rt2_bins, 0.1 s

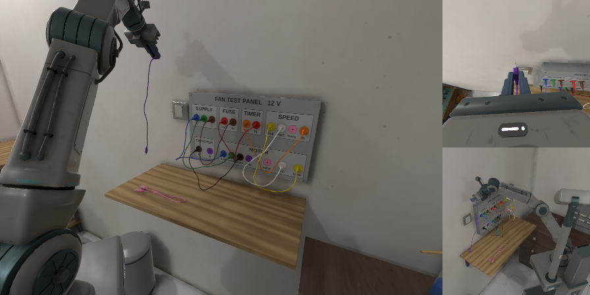R 372 615 555, 51 56 -65, 73 -69 -1, 10. Base. Camera 212 -313 487, 42 84 -34, 90 -44 2

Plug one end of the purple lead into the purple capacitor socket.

0 128 128 128 128 128 128 255 128 128 128
